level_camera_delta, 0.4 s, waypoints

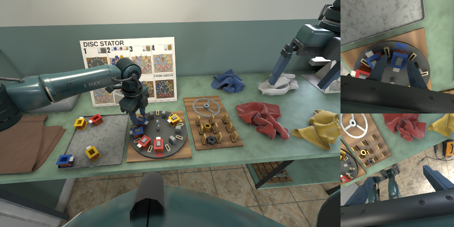R 325 213 317, -1 100 0, 99 1 -14, 110. L -126 437 399, 0 100 1, 42 -1 91, 45. Base. Camera 510, 0 72 69, 100 0 0

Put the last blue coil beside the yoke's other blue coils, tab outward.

R500500500 L379491421499469499500 B500500500
